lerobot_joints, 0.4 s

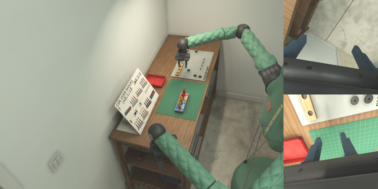R joints -30 93 33 107 94 -91 -52, 616 -654 140, 0 1 -100, -94 33 0, 44. L joints 91 46 -77 96 92 -103 50, 821 257 231, 0 0 -100, 0 100 0, 110. Torso joints 582. Base. Camera 755 1018 1395, 10 -73 -67, -99 -3 -12
{"right_j1.pos": -29.9, "right_j2.pos": 93.1, "right_j3.pos": 32.8, "right_j4.pos": 107.3, "right_j5.pos": 93.8, "right_j6.pos": -91.1, "right_j7.pos": -51.8, "right_grip.pos": 40, "left_j1.pos": 91.3, "left_j2.pos": 46.0, "left_j3.pos": -77.1, "left_j4.pos": 95.7, "left_j5.pos": 92.0, "left_j6.pos": -103.4, "left_j7.pos": 49.9, "left_grip.pos": 100, "t1.pos": 582.0, "forward.pos": 0.0, "left.pos": 0.0, "turn_left.pos": 0.0}

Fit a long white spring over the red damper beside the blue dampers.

{"right_j1.pos": -26.3, "right_j2.pos": 87.4, "right_j3.pos": 32.9, "right_j4.pos": 99.0, "right_j5.pos": 88.7, "right_j6.pos": -96.2, "right_j7.pos": -63.2, "right_grip.pos": 40, "left_j1.pos": 91.3, "left_j2.pos": 46.1, "left_j3.pos": -77.1, "left_j4.pos": 95.6, "left_j5.pos": 92.0, "left_j6.pos": -103.4, "left_j7.pos": 49.9, "left_grip.pos": 100, "t1.pos": 582.1, "forward.pos": -0.1, "left.pos": 0.0, "turn_left.pos": 0.0}
